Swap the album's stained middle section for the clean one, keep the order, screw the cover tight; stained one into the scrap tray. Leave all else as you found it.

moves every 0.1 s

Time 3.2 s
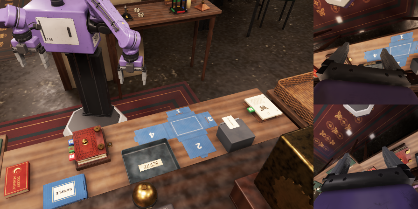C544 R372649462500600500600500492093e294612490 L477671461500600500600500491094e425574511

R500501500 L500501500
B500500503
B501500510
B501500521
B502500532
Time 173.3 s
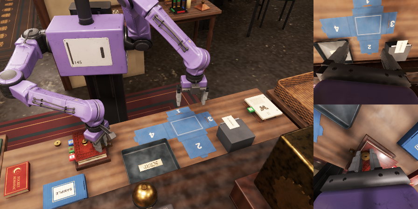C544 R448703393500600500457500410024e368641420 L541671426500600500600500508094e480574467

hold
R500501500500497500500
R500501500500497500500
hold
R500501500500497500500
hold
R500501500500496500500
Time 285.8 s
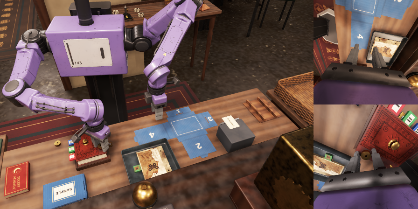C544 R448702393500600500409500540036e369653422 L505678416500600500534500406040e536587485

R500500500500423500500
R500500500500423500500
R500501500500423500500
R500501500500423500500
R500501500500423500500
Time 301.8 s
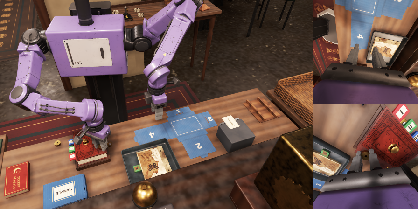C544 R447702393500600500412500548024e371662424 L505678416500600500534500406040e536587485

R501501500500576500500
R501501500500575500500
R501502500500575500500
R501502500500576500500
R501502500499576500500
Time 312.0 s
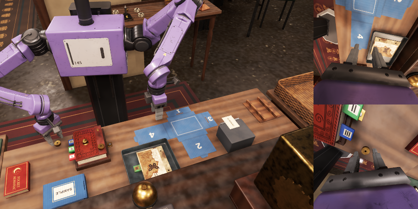C544 R393711407500600500448500415040e316655441 L505678416500600500534500406040e536587485

R500521501500491500500
R500521501
R500518500
hold
hold
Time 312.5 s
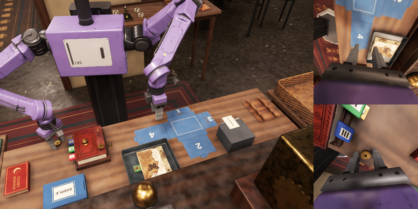C544 R393717407500600500453500412040e316657441 L505678416500600500534500406040e536587485

hold
R500501500499500500460
R500501500
hold
hold
R500498500
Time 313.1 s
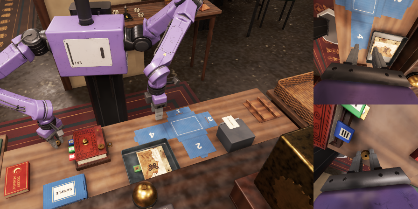C544 R393717407500600499453500412024e316657441 L505678416500600500534500406040e536587485

R500492500
R500486500
R500482500
R500485500
R500490500
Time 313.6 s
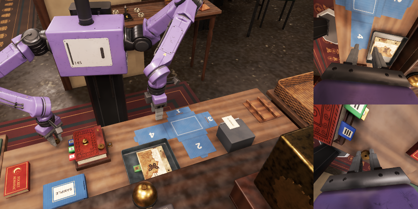C544 R393712407500600499453499412024e316655441 L505678416500600500534500406040e536587485

hold
hold
hold
hold
R500494500500494500500e500497499
R500486500500486500500e500493498
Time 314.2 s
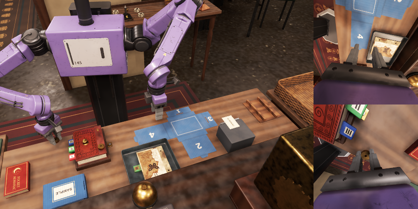C544 R393711407500600500454500411024e316654441 L505678416500600500534500406040e536587485

R501472500500475500500e500485496
R503463501500465500500
R512461502500457500500
R522466503501451501500
R536477505501448501500
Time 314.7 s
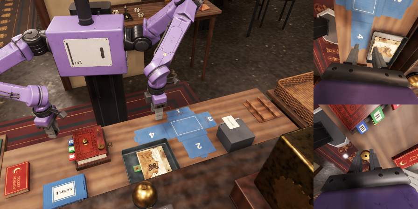C544 R396698408500600499498499400024e317647438 L505678416500600500534500406040e536587485

R548488506501447501500e535487471
R556496506500446500500
R560500507500446499500
R562502507500446499500
R562502508500447499500
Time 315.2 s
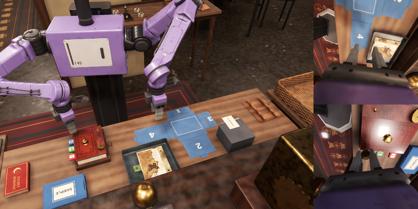C544 R416695410500600500565500424024e334643426 L505678416500600500534500406040e536588485

R559502507500449499500
R554502507500453500500e550491485
R543502506500462500500e540494490
R532502504500472499500
R519501502500484499500
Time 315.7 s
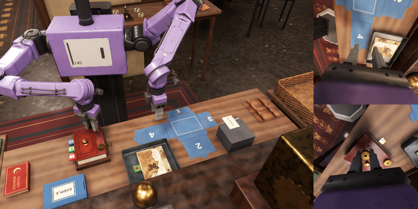C544 R436696413499600500597501474024e353640421 L505678416500600500534500406040e536587485

R509501501500492499500
hold
hold
hold
R500501501
R501503502
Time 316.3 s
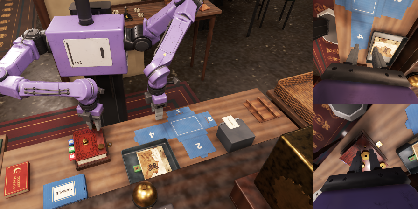C544 R438696413500600500598500481024e355639420 L505678416500600500534500406040e536587485

R501504503
R501506505
R501506505
R501507505
R501507504
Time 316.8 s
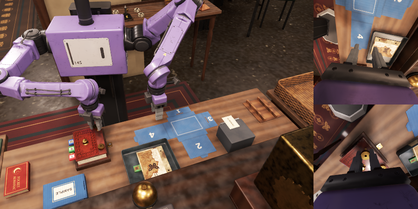C544 R439698415500600500598500481024e355640420 L505678416500600500534500406040e536587485

R501508504
R501508503
R501509503
R501509502
R500509501
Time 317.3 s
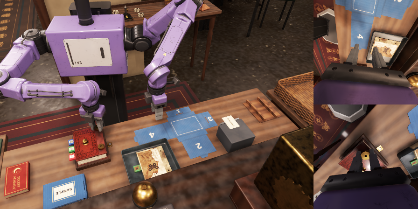C544 R439700416500600500598500481024e355642420 L505678416500600500534500406040e536587485

R500508500
R500506500
hold
hold
R500503500500522500500
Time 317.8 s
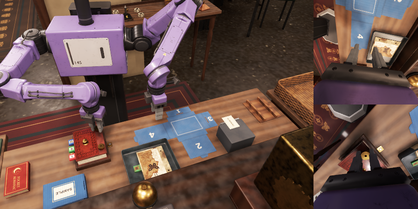C544 R439702416500600500598500481024e355643421 L505678416500600500534500406040e536587485

R500503500500545500500e500512501
R500503500500564500500
R500503500500572500500
R500503500500574500500e501522503
R500503500500575500500
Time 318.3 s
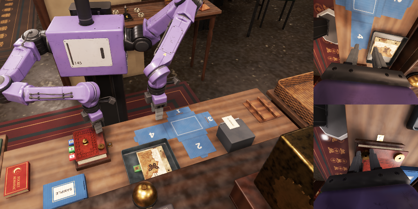C544 R439702416500600500551500414024e355648421 L505678416500600500534500406040e536588485

R500503500500575500500
R500503500500576500500
R500503500500576500500e503525506
R500503500500576500500
R500503500500575500500
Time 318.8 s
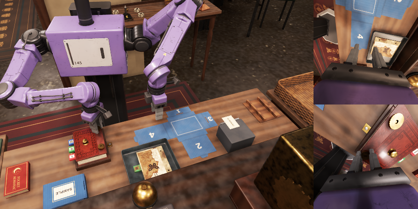C544 R439702416500600500454500411024e356658423 L505678416500600500534500406040e536588485

R501503500500575500500
R501503500500575500500
R500503500500576500500
R500503500500576500500e507524509
R500503500500576500500
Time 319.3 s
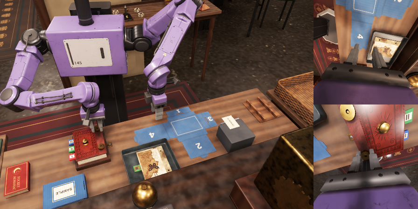C544 R439702416500600500400500491024e358666426 L505678416500600500534500406040e536587485

R500503500500576500500
R500503500500576500500
R500503500500576500500
R500503500500576500500
R500503500500575500500e505510506
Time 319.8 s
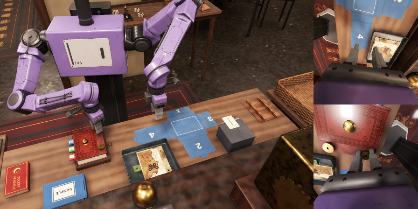C544 R439702416500600500440500580024e360674430 L505678416500600500534500406040e536588485

R501503500500575500500e503505503
R501503500500575500500e501500500
R500503500500576500500e500500500
R500503500500576500500
R500503500500576500500
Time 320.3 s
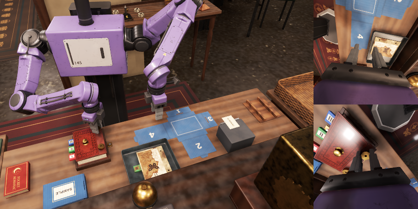C544 R439702416500600500536500593024e361676431 L505678416500600500534500406040e536587485

R500503500500576500500
R501503500500572500500
R501503500500553500500
R501503500500531500500
hold
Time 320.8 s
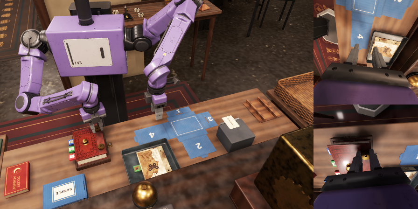C544 R439702416500600500590500544024e364681434 L505678417500600500534500406040e536587485

hold
hold
hold
R500501500
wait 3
R500502500500496500512
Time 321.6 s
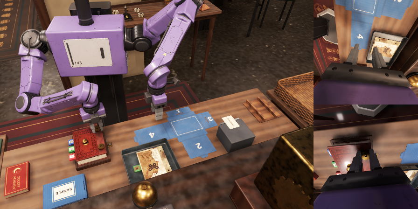C544 R439702416500600500591500542024e364681434 L505678416500600500534500406040e536587485

R500503500500490500500
R500503500500470500500
R500503500500450500500
R500503500500434500500
R500503500500426500500
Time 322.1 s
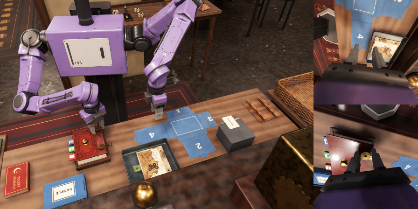C544 R439702416500600500565500576036e363678432 L505678416500600500534500406040e536587485

R500501500500424500500
R500500501500423500500
R500500500500423500500
R500500500500423500500
R500501500500423500500
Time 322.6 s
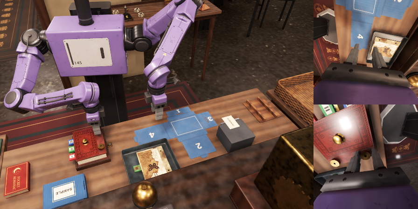C544 R439702416500600500467500594036e359670428 L505678416500600500534500406040e536587485

R500501500500423500500
R500501500500423500500
R500500500501424500500e495477492
R500500500501424500500
R500500500501423500500
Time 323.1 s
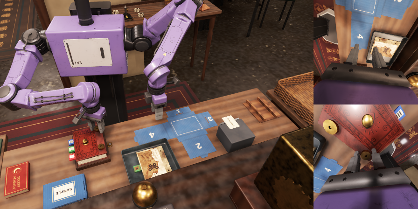C544 R439702416500600500402500520036e357661424 L505678416500600500534500406040e536587485

R500501500500423500500
R500501500500423500500
R500501500500423500500e496478495
R500501500500423500500
R500501500500423500500
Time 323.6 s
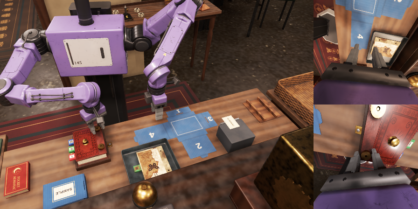C544 R439702416500600500434499425036e356652422 L505678416500600500534500406040e536587485

R500500500500423500500
R500500500501423500500
R500500500501423500500e499479498
R500501500501423500500
R500501500500423500500
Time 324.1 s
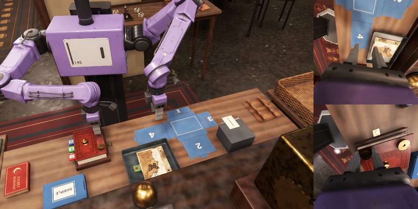C544 R439702416500600500532500405036e355643421 L505678416500600500534500406040e536587485

R499501500500423500500
R500500500500427500500
R500500500500450500500
R500501500500479500464e500496500
R500501500500515500500
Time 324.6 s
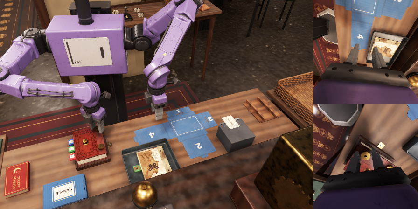C544 R439702416500600500591500459027e356637420 L505678416500600500534500406040e536587485

R500501500500543500500
R500501500500561500500
R500501500500569500500e498518501
R500501500500572500500
R500501500500573500500
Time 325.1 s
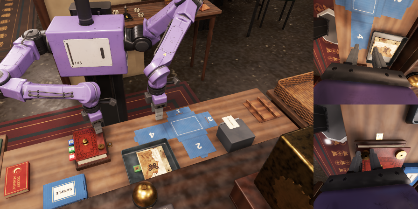C544 R439702416500600500541500409025e356643420 L505678416500600500534500406040e536587485

R500501500500573500500
R500501500500573500500
R500501501500573500500
R500501501500573500500e499522504
R500501501500573500500
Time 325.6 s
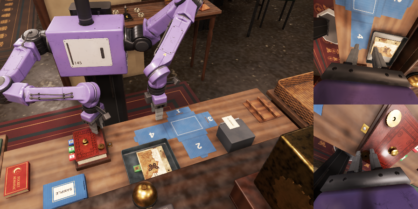C544 R439702416500600500447500415025e355650421 L505678416500600500534500406040e536587485

R500501501500572500500
R500501501500572500500
R500501501500573500500
R500501501500573500500
R500501501500573500500e505522506
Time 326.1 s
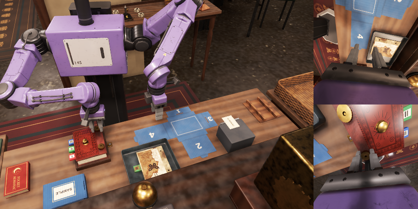C544 R439702416500600500400500498025e356658423 L505678416500600500534500406040e536587485

R501501501500572500500
R501501501500572500500
R501501501500573500500
R501501501500573500500
R501501500500573500500
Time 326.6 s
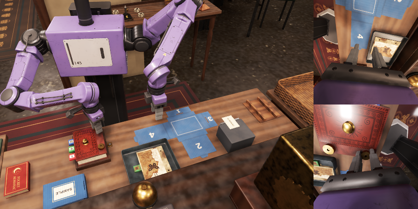C544 R439702416500600500443500582025e358667426 L505678416500600500534500406040e536588485

R501502500500572500500
R501501500500572500500
R501501500500573500500
R501502500499573500500
R501502500499573499500
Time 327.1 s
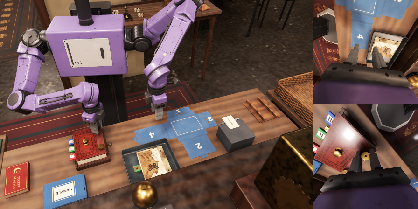C544 R439702416499600500536500593025e361675430 L505678416500600500534500406040e536587485

R501502500499572499500
R501502500499569499500
R501502500500551500500
hold
hold
